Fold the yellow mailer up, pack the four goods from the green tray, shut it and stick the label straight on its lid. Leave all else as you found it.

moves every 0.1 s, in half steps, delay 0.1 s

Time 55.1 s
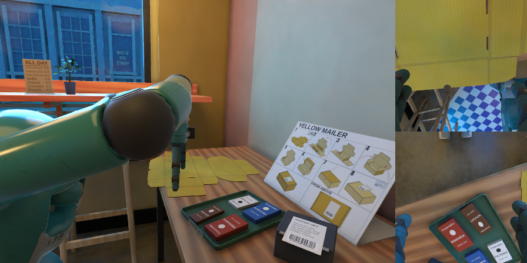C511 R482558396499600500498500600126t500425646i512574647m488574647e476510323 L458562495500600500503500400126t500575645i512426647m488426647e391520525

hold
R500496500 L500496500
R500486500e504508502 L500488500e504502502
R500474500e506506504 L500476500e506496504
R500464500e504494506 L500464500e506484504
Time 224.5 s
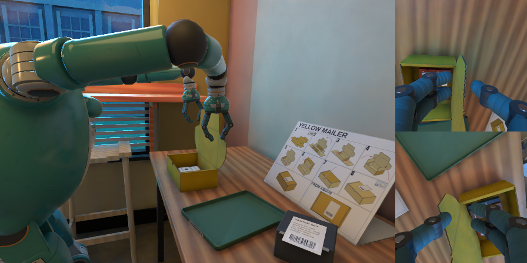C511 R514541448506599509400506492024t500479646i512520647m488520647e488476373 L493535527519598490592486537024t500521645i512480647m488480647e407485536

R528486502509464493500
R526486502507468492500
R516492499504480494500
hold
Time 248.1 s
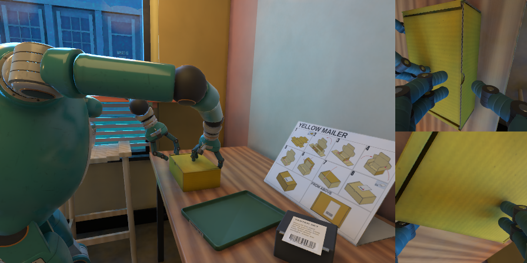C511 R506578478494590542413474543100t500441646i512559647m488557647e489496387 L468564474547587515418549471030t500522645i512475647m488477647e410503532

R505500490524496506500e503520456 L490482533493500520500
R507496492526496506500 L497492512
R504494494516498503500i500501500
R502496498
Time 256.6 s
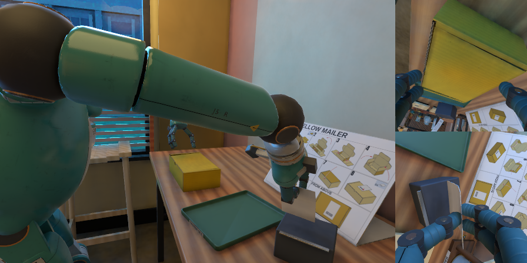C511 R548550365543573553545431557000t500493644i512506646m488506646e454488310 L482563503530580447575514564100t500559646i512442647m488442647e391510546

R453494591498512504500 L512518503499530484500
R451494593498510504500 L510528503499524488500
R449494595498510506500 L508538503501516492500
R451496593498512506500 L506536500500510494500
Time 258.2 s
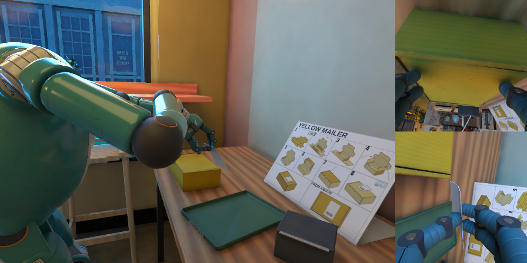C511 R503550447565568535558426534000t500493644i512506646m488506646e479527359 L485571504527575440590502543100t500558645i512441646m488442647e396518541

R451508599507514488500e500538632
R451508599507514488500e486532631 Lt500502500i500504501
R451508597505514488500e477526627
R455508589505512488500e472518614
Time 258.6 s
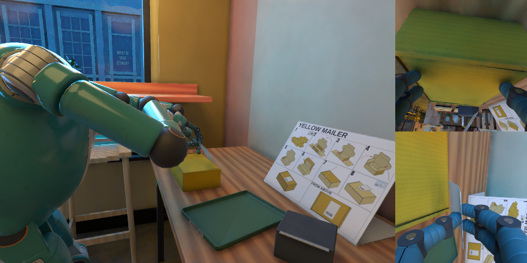C511 R494552466573561532555420526000t500493644i512506646m488506646e478533380 L485571504527575440590502543100t500559645i512441646m488442647e396518541

R462508575505510490500e471514592 Li500505502
R479504545
Lt500502501
R502500500
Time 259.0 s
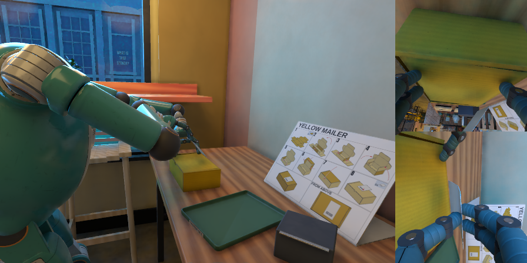C511 R486553481579555528551416519000t500493644i512506646m488506646e473536400 L485571504527575439590502543101t500559645i512441647m488442647e396518541

Li500505501
Lt500502500
hold
R506502502
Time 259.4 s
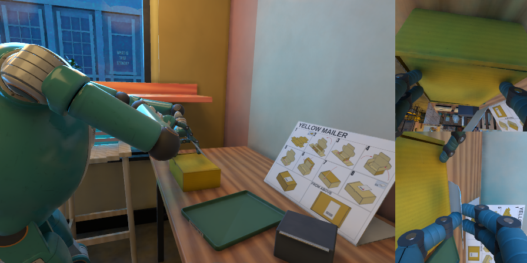C511 R486553481579555528551416520000t500493644i512506646m488506646e473536400 L485571504527575440590502543101t500559646i512442647m488442647e396518541

Lt500502499
R506502502
hold
hold
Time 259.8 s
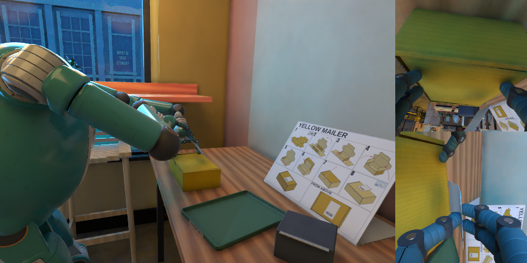C511 R487553481579555528551416520000t500493644i512506646m488506646e473536400 L485571504526575439590502543101t500560645i512442647m488442647e396518541

Lt500501500
R504510502500500496500
R508524507499502490500
R505536508
R498538504498500500500
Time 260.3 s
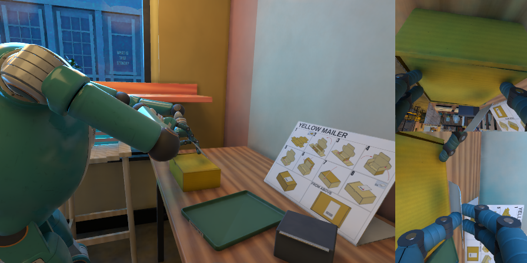C511 R487556482581551527547414520000t500493644i512506646m488506646e471538400 L485571504526575440590502543101t500560645i512442647m488442647e396518541

R490538497498500504500 Li500504500
R484536495498500506500
R482536495497500508500e492512497 Lt500501500
R482536495497500508500e492510495 Lt500500501i500504501
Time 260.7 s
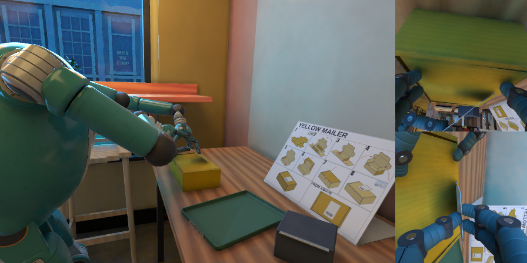C511 R485564481580554526550416521000t500493644i512506646m488506646e469541399 L485571504527575440590502543101t500560645i512442646m488442647e396518541

R486536495497500508500 Lt500500501
R486536495497500510500 Lt500499500
R490530497495500508500 Lt500500499
R496514500498500504500
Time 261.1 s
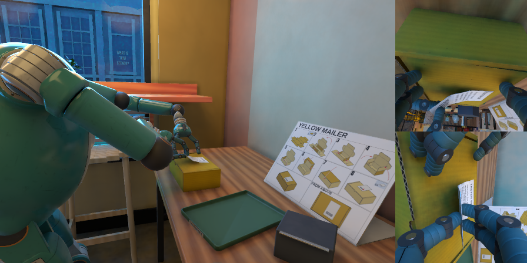C511 R481572480576559525555420522000t500493644i512506646m488506646e467544398 L485571504527575440590502543101t500559646i512442646m488442647e396518541

Li500505502
Lt500500501
hold
R504498502497500508500t500504499i500496499m500496499
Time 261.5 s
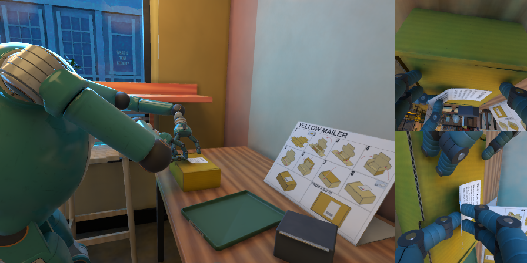C511 R481572480576560525556420523000t500493644i512506646m488506646e467544398 L485571504526575440590502543101t500559645i512442646m488442647e396518541

R510492505492500522500t500501500i500499500m500499500
R512490505490500531500t500499500i500502500m500502500
R514492505490500533500t500497500i500503500m500503500
R514496505490500533500t500496500i500504500m500504500e511482513
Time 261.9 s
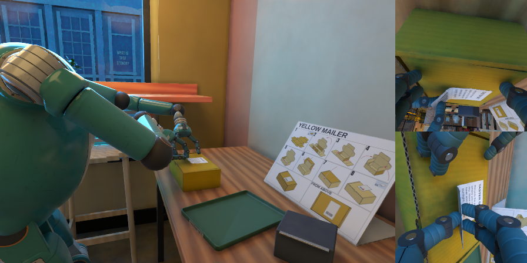C511 R482571480565573521568432527000t500492644i512508646m488507646e468542399 L485571504527575440590502543101t500559646i512442647m488442647e396518541

R514498505490502533500t500491500i500508500m500509500 Li500505501
R516500505490502533500t500480500i500516500m500517500
R516500505490500533500t500476500i500516500m500517500
R514502505488500533500t500479499i500512500
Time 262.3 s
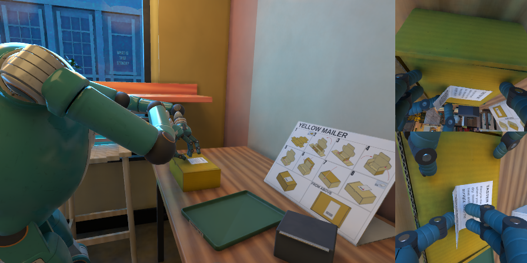C511 R484571481548586515581450530016t500482645i512516646m488516646e469540402 L485571504527575440590502543101t500559646i512442647m488442647e396518541

R512504505488500533500t500486499
R512506505490500533500i500503500
R510508503490500533500t500496500
R510508503490500533500t500500501e506474523
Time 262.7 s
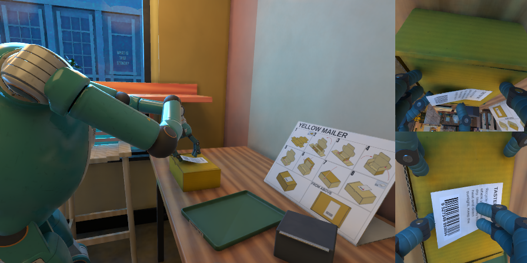C511 R486572482522597507591477534049t500462644i512527646m488528647e470535408 L485571504527575440590502543101t500559646i512442647m488442647e396518541

R508508503490500533500t500502501e512464523
R510510503490502533500t500507501e510464525
R510514503490502533500t500508501
R506514502492500525500t500507500
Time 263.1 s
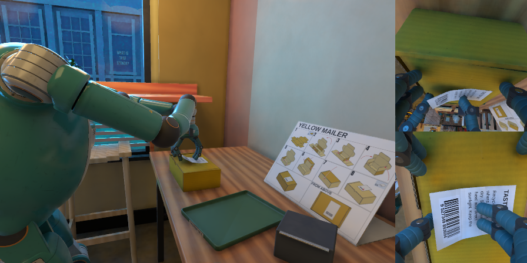C511 R487574482500600499594500534047t500464645i512528646m488528646e471530411 L485571504527575440590502543101t500559646i512442647m488442647e396518541

R502510502495500512500t500502500i500498500m500498500 Lt500499500
R500510500498500504500t500505499i500495500m500495500
Rt500508498i500492499m500492499
Rt500508498m500494499
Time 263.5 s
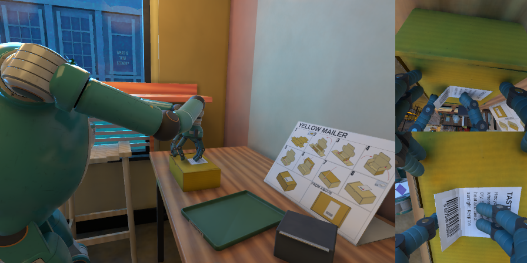C511 R488574482489599496594512533039t500470645i512527646m488526646e471526415 L485571504527575440590502543101t500559645i512442647m488442647e396518541

R498510498t500503499i500498500m500499500
R494510498t500491502i500510502m500511502
R492510497t500480502i500521502m500522502
R490510495t500478502i500524502m500524502e503504490 Li500506500
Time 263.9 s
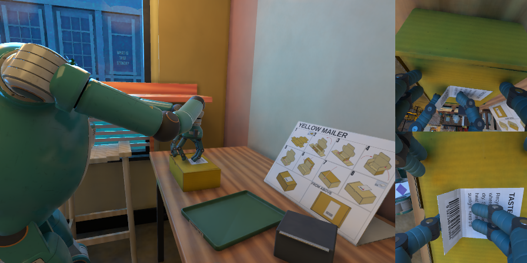C511 R487574482488599496593512533030t500475644i512522645m488522645e471527415 L485571504527575440590502543101t500559645i512442647m488442647e396518541

R492510495t500485500i500525501m500525501e507500488
R496512496i500524501m500524501e507500490
R496514496i500521500m500521500e505502490 Li500505501
R496514496i500519500m500519500e505500490
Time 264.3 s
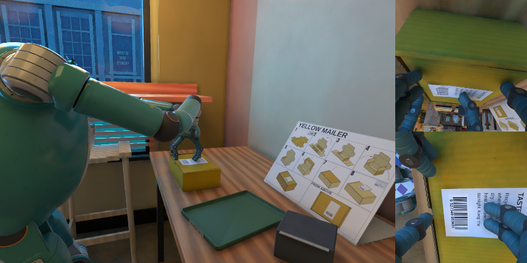C511 R484573481489599496593512534070t500453645i512541646m488541646e472527413 L485571504527575440590502543101t500560645i512442646m488442647e396518541

R498514496i500517499m500517499e504500494 Lt500497501
hold
Ri500510500m500511500 Li500505502
Rm500508500 Lt500497500
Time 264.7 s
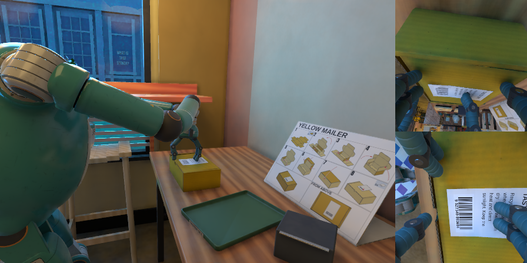C511 R483573481489599496593511534081t500453645i512551645m488551645e473526412 L485571504527575440590502543101t500560645i512442646m488442647e396518541

Ri500506501m500506501
R501514486i500504501m500504501e505504484 Li500505502
R493512463i500503501m500503501e519500457
R478512450i500500501m500500501e526496444 Lt500497501
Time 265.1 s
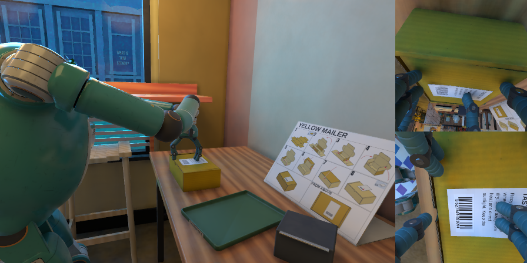C511 R482573480490599497593511534084t500453645i512554646m488554646e474526411 L485571504527575439590502543101t500560645i512442647m488442647e396518541

R459512455i500496501m500495501e524492452
R446512472i500493501m500492501e512496469
R443512488i500491501m500490501e505500486
R449512508i500489501m500490501e501492510 Li500506501
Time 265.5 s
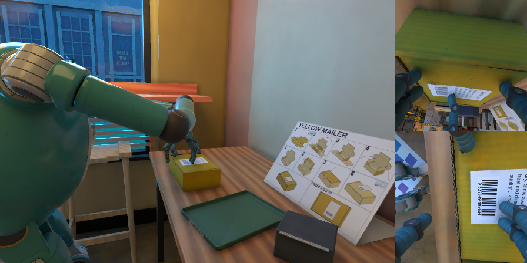C511 R474573472490599497594510534085t500453645i512556646m488554647e479524401 L485571504527575440590502543100t500559645i512441647m488442647e396518541

R463510533i500489500m500491500e493488536
R489510547i500489500m500492500e487490545
R519508543i500492500e487488539
R542506533
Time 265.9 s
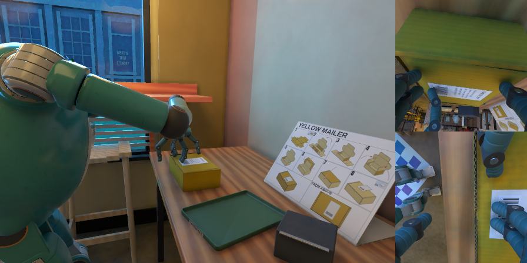C511 R469574479489599496594512533073t500453645i512543646m488543646e477521409 L485571504527575440590502543100t500559646i512441647m488442647e396518541

R556506524 Li500506501
R561506522i500502500m500503500
R563506521i500504500m500505500 Li500507501
R561506518i500506500m500507500
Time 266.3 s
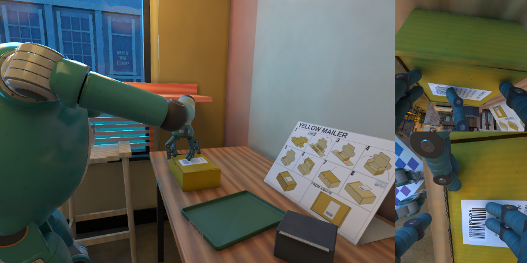C511 R480573484488599496593513533070t500453645i512540646m488540646e476517415 L485571504527575440590502543100t500559646i512442647m488442647e396518541

R561506513i500507501m500507501
R553506494i500507501m500508501
R539508467i500507501
R518510451m500506500
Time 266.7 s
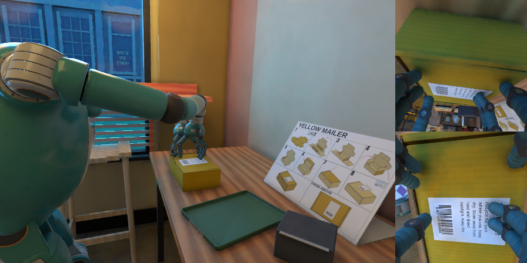C511 R490573486488599496593513534074t500452645i512544647m488544647e475514418 L485571504527575440590502543101t500559646i512442647m488442647e396518541

R490512451i500504500m500505500
R465512461
R450512470
R457512481i500498500m500497501e506514474
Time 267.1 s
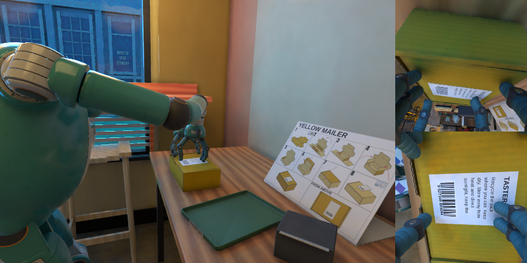C511 R489573477489599497594511534081t500453645i512550647m488551647e479517407 L485571504527575440590502543100t500559646i512442647m488442647e396518541

R477512490i500497500m500495501 Li500507501
Ri500496500m500491501
Rm500487501
Ri500498500m500487501
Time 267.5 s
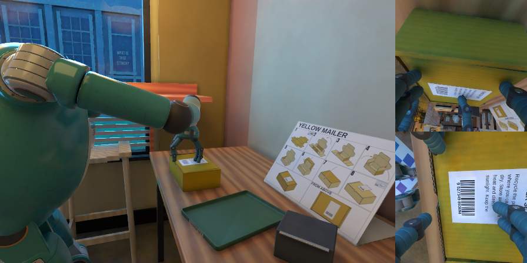C511 R483573475490599496594511533081t500453645i512548647m488555646e480518404 L485571504527575440590502543100t500559646i512441646m488442647e396518541

Rm500487500 Lt500498500
R498510498m500489500 Li500508501
R498502496m500492500 L496512502
R500472494i500498500m500501500 L496482504
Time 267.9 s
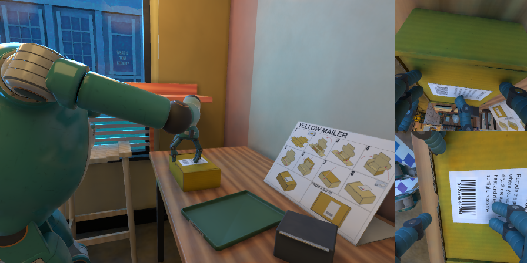C511 R483573475489599496594511533075t500453645i512548646m488542646e480519404 L485571504527575440590502543101t500559645i512442646m488442647e396518541

R505444484m500504500 L489450511t500498501
R515436457i500499500m500505500 L474428532i500500501
R522452423e527460426 L450436552t500501500i500495500e451462541
R529466406m500502500e529462408 L439450564i500494499e439466544
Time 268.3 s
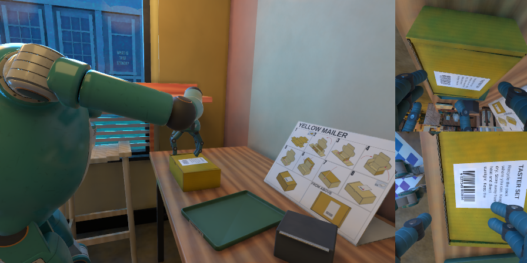C511 R485562468489599496593512533075t500453645i512546646m488544646e485512395 L481561509527576441590502543096t500558646i512447648m488442647e389511548

R531470404e521468405 L439452568e439468540
R531476404e515464405 L443460562t500501500
R531472406e509460408 L454464551
R529474412 L474482528
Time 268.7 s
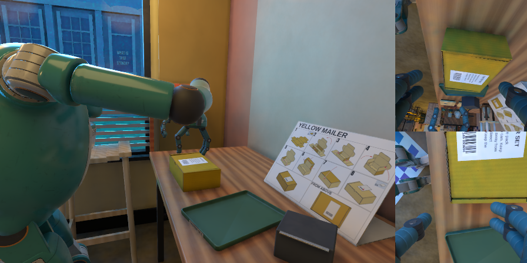C511 R492555448489599496594512533076t500453645i512546646m488545646e488504374 L468550522527576441590502543100t500559646i512442647m488442647e377505555

R521482427
R513490461
R505498488
L500504502
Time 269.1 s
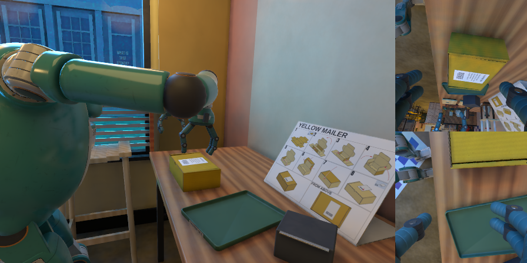C511 R496551435489599496593512533076t500453645i512546646m488545646e488502366 L466548524527576440590502543100t500559646i512442647m488442647e376505556

hold
hold
R500504500
R498504500 L500504500
